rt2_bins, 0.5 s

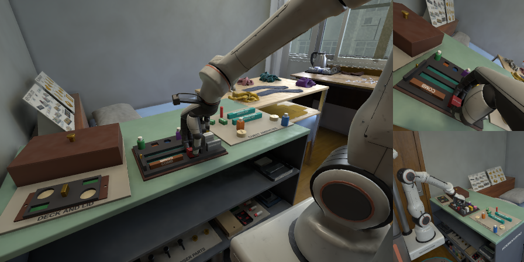R 493 130 52, -6 9 -99, 100 -6 -7, 25, tips 21 42 176, 34 88 178, 9 89 177, -15 61 79, -31 59 72. Base. Camera -72 372 419, 81 -38 -44, -44 -90 -5

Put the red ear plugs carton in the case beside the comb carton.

0 129 127 124 122 122 128 236 128 128 128 128 128 128 128 128 128 128 128 128 128 128 128 128 128 128
